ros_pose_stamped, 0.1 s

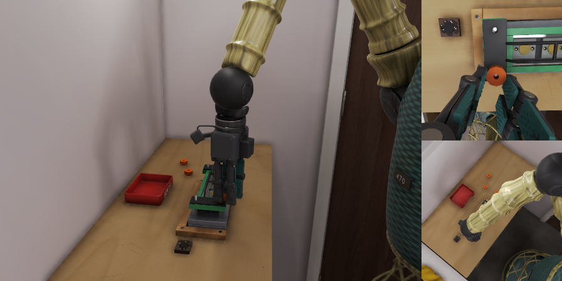R 552 -60 985, 0 0 -100, -50 -87 0, 24. Camera 631 663 1364, -5 -94 -34, -100 5 1
pose: {position: {x: 0.5516, y: -0.0597, z: 0.9850}, orientation: {x: -0.967, y: 0.256, z: -0.001, w: 0.000}}
gripper: {position: 0.0243}

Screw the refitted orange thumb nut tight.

pose: {position: {x: 0.5590, y: -0.0520, z: 0.9849}, orientation: {x: -0.867, y: 0.498, z: -0.002, w: 0.006}}
gripper: {position: 0.0219}
